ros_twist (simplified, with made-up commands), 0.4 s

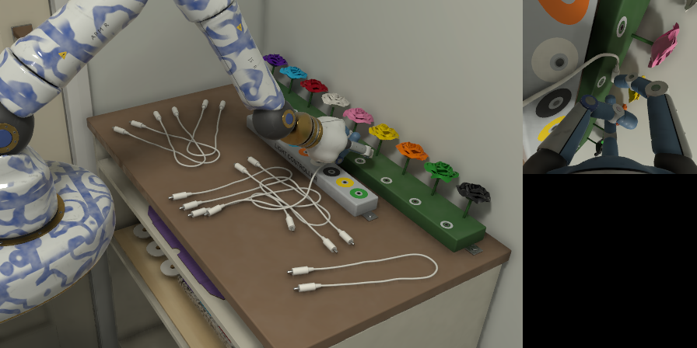R 703 -80 905, 84 5 -54, 54 -16 83, 29, tips 0 28 102, 22 3 144, -14 9 147. Base. Camera -67 -922 1585, 45 70 -55, 85 -52 4

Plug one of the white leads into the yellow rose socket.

twist: {linear: {x: -0.001, y: 0.003, z: 0.025}, angular: {x: 0.00, y: 0.00, z: 0.00}}
gripper: {position: 0.026}
thumb: {thumb_x: 0.000, thumb_y: 0.000, thumb_z: 0.000}
index: {index_x: -0.016, index_y: 0.008, index_z: 0.005}
middle: {middle_x: 0.000, middle_y: 0.000, middle_z: 0.000}
cmd_vel: {linear: {x: 0.000, y: 0.000}, angular: {z: 0.000}}
